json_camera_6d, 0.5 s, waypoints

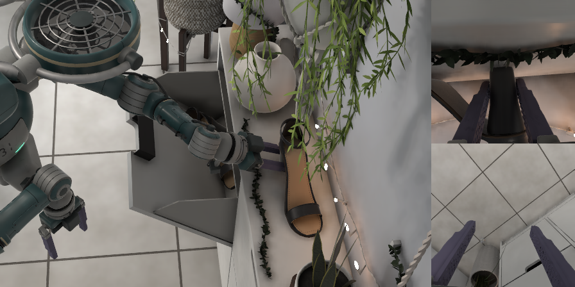R -327 213 1517, -4 60 80, 63 -61 49, 80. L 165 37 1570, 83 17 54, -22 -79 58, 37. Camera 2197, 4 -60 -80
{"right": {"position": [-0.327, 0.213, 1.517], "rotation": [-0.779, -0.518, 0.353, 0.625, -0.609, 0.488], "gripper": 0.080}, "left": {"position": [0.165, 0.037, 1.570], "rotation": [-0.521, 0.594, 0.613, -0.219, -0.787, 0.577], "gripper": 0.037}}

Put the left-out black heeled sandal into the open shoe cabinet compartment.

{"right": {"position": [-0.327, 0.213, 1.517], "rotation": [-0.779, -0.518, 0.353, 0.626, -0.609, 0.488], "gripper": 0.080}, "left": {"position": [0.092, 0.007, 1.538], "rotation": [-0.555, 0.583, 0.593, -0.205, -0.787, 0.581], "gripper": 0.027}}
